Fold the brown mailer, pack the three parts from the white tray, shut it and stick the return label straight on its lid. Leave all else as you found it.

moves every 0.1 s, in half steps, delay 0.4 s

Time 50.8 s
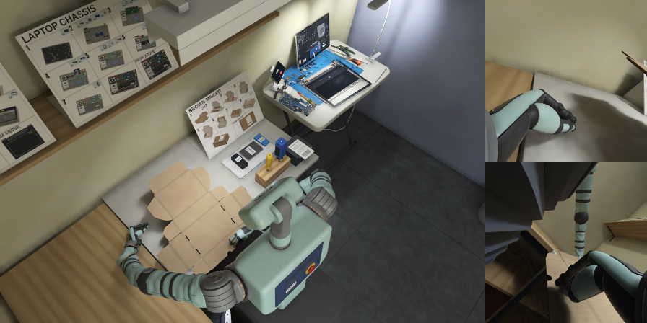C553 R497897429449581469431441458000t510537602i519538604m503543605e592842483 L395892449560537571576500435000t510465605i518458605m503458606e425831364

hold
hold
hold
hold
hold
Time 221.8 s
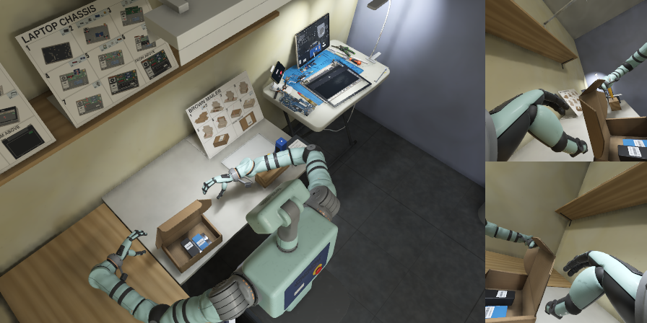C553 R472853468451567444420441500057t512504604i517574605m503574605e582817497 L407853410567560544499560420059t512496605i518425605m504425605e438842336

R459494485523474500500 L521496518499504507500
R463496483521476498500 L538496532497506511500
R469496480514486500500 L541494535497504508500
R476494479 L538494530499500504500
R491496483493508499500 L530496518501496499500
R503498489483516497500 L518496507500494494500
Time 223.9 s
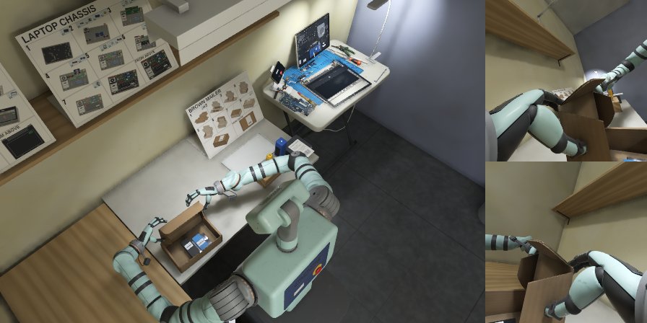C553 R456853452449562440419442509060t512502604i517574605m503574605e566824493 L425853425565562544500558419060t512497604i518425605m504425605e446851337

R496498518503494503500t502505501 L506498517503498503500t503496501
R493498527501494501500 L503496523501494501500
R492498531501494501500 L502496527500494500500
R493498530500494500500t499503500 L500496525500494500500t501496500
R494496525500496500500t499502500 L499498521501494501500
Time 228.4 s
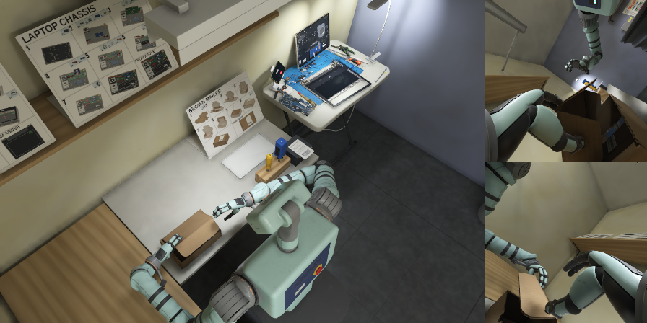C553 R483843433429559461444420481057t513504604i517575605m503574605e589836488 L438864415533567567456573448049t513491604i517428605m504432605e466864330

R443512458e431520473
R467508473e459512482
R491500492e486502494
Re497500500
hold
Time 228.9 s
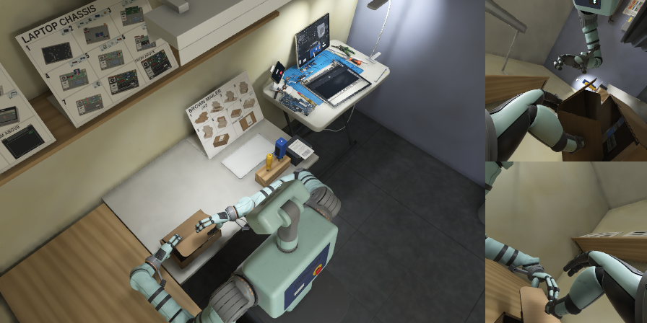C553 R465846417429558460444419481057t513504604i517575605m503574605e566843481 L437864415533567567456573448049t512491604i518427605m504432605e466864330

R503500500 L503496500
R501510501 L501494496
R500520503499500501500 L503494492497500500500
R500524506 L501492490
R500524506500500503500 L501492490497502500500
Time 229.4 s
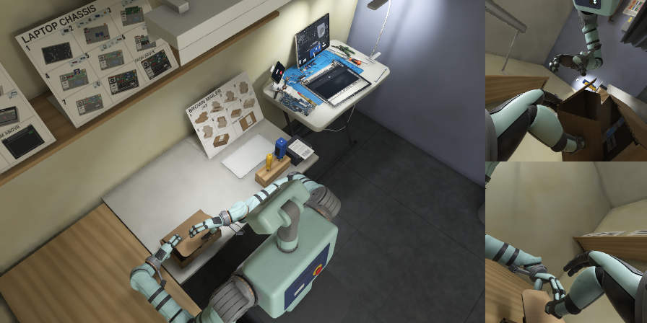C553 R462846415429558461444419481057t513504604i517575605m503574605e565844480 L437864415533567567456573448050t512492604i518427605m504431605e466864330

R499522507499500504500
R496522510497500506500t500499500 L503496497
R494522511497500506500 L503498497501500501500
R493522510497500506500 Lt501499500
R492520511499502504500t499498500 L504498499500502503500i500501500
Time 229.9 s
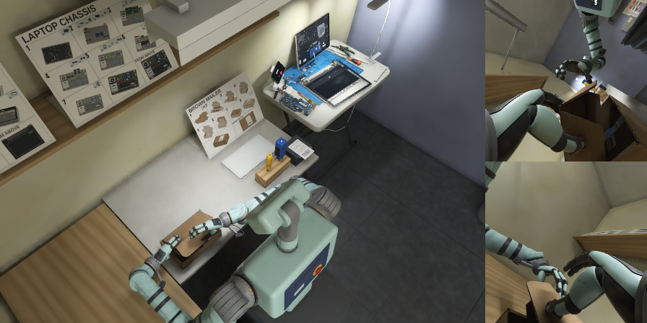C553 R461853417428557460446418481057t513505604i517575605m503574605e568850476 L437863412533568565456572446050t512492604i518428605m504431605e465863328

R492518511499502504500 L506500500500504506500
R492516514497500506500t497497500 L506502500500504506500
R492514514 L507504499499504507500t501498500
R497516506 L508506497496504513500
R503516500t496499500 L513508496494506517500
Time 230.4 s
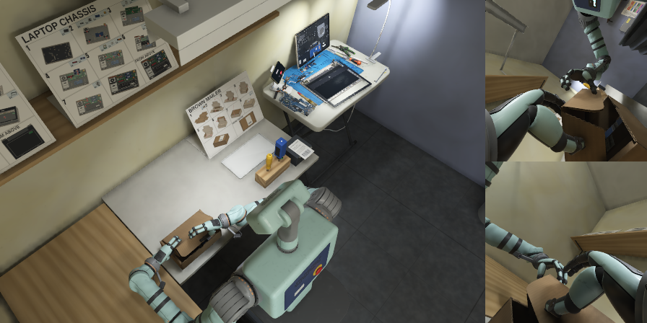C553 R459859420426553459449415484056t515505604i517575605m503574605e570856468 L438864412533569565455572447050t512492604i518429605m504431605e465863328

R504514496 L516510496494508520500
R506514494t496501500 L516512496492510523500
R508516491 L517518494489512526500
R513516490t496503500 L518524496489510526500t500503500i501497500m500494500
R510510493 L511516497492506517500t500499500i501501500m500501500
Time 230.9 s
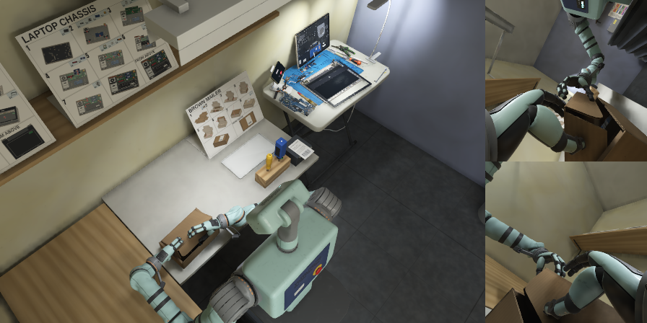C553 R458864421425551458451414485060t514502605i517575605m503574605e571859464 L439866411528574561444564447050t513492604i517429605m504431605e464863326

R503502497499500501500t499502500 Lt500503500i501498500m500496500
Rt502501500
Lt500504500i501498500m500496500
R506494500t502500500 L504498499497500500500i501498500
R523486503 L506500500482494493500
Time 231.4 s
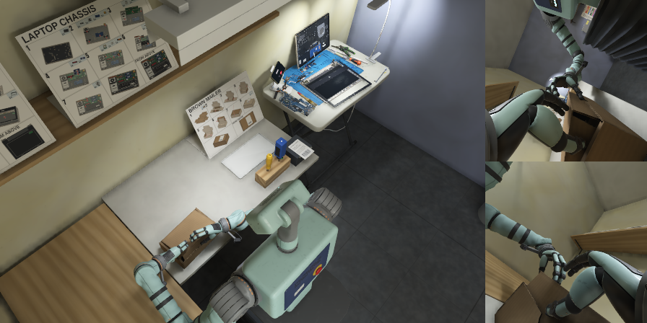C553 R459868419425550458451414485058t510503605i517575605m503574605e573861461 L442871410517583553430548447051t513492604i517427605m504429605e463862325

R541474510 L507504499465490487500e477486500
R557458531 L508506500458488492500
R568448553 L510504501456488499500
R577446568499502501500 L514506506459492513500
R582450573499504501500 L517508508462498527500
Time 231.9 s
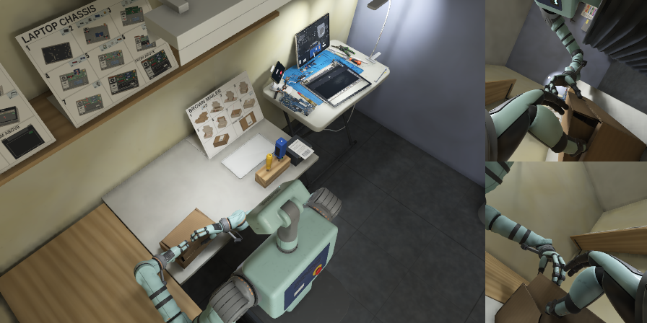C553 R462866420424550458451414485058t512504605i517575605m503574605e577860463 L442872410520587545433545441058t513496604i518424605m504426605e461860325

R594462567496510504500 L514508506462500533500e465478521
R603478558493518504500e621492454 L510508504466500531500i500501500e468480527
R608488553490522504500 L506508500479500518500
R609490552490522504500 L504508499492500506500
R609492552492524506500 L501504499499502501500
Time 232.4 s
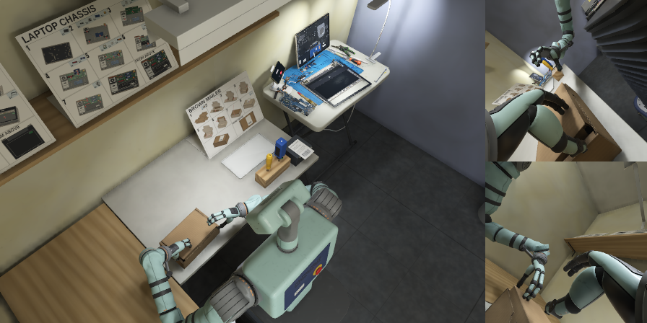C553 R482854437423550460451414487058t513504605i517575605m503574605e601849473 L445875410507599508436511424058t513496604i518425605m504426605e451854327

R608492553492524506500
R608492553490524504500 Lm500499501
R606492555490524504500
R601496558492524506500 Li499500500
R592500560493522504500e536474432 Lm500499502
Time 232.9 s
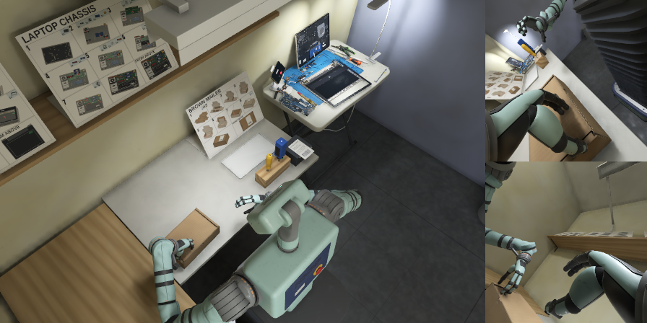C553 R512850453415545473453412504058t513504605i517575605m503574605e633843453 L446877410495600495436493424058t513496604i518425605m503426604e448852329

R582506565494518503500e522482455
R574510568494516503500
R571510570494514503500 Lm501498501
R571510570494514503500
R570512569494514503500
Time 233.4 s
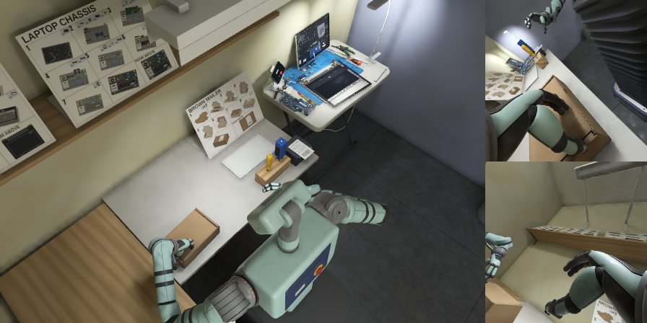C553 R539849470410541488457412520058t513504605i517575605m503574605e647834435 L446877410495600496435494424058t513496604i517425605m503426605e448852329

R570510569494514503500 L500504497
R571510570496516501500
R571510570496516501500 Lm501497501
R571510570496514501500
R570508569496514501500
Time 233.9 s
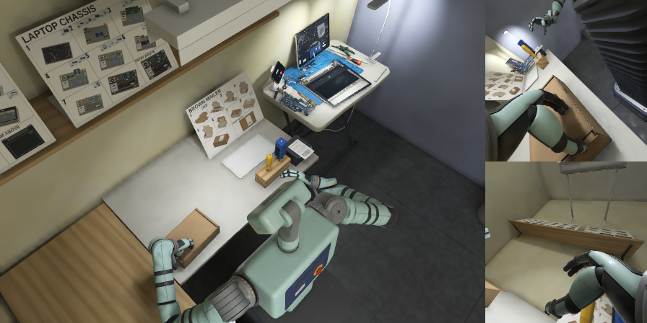C553 R558853490408538496462412530058t513504605i517575605m503574605e649831435 L446877410496600496436494424058t513496604i517425605m503426605e448852329

R570510569494516503500
R571510570494516503500 Lm500496501
R571510570496514501500
R571510568496514501500
R571508568494516500500
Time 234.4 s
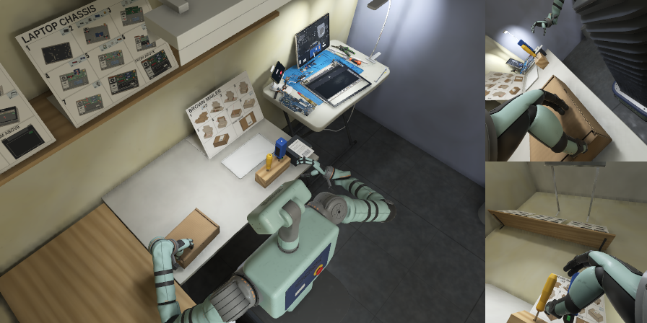C553 R577856510407537506468413538058t513504605i517575605m503574605e648830440 L446877410495600496436494424058t513496604i517425605m504426605e448852329

R565508565494516500500
R540504539
R514500511
R503498500 Lm500495501
R500496497500502500500
